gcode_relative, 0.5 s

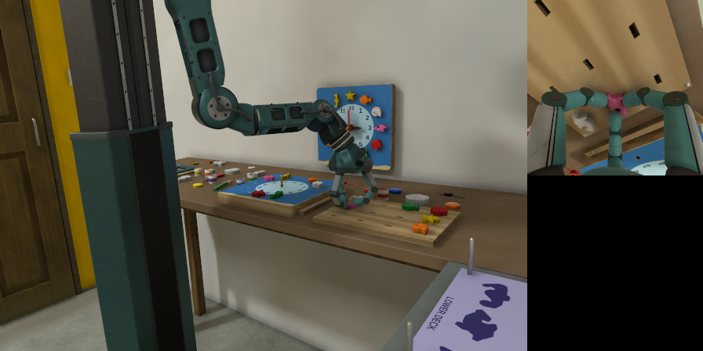R 373 211 19, 0 0 -100, -99 -12 0, 24, tips 0 -21 136, 18 11 137, -17 10 136. Base. Camera 523 -734 325, -36 90 -22, 93 36 -6

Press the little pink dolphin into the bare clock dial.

G91 G1 X0.4 Y0.6 Z11.3 A0.0 B0.0 C0.0 S8.2
M100 (thumb) 0.0 6.2 -2.7
M100 (index) -7.0 -3.3 -5.3
M100 (middle) 5.1 -3.6 -4.4
